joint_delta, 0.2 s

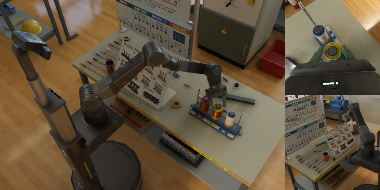R joints 35 65 50 -36 66 -80, 536 -551 128, -27 -48 -84, -87 49 0, 68. Torso joints 528. Base. Camera -434 -912 1437, 45 45 -77, 66 -75 -5

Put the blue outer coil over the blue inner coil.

R491468517505518497514
